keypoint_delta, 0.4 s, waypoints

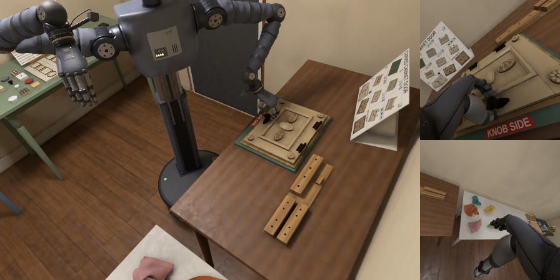R -418 488 709, 0 100 0, 38 0 -93, 96, tips 15 -12 123, 21 106 124, 4 106 125, -13 107 122, -28 104 102. L 178 989 1073, 1 100 0, -87 1 50, 34, tips 15 -22 124, 24 -71 126, 6 -71 125, -10 -40 61, -22 -40 55. Base. Camera 1052, -8 72 68, 99 11 0

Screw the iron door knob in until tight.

R500500500t500500500 L499500499514500470485500536t500494500i500507500m500504500r500500505l501501505 B500500500
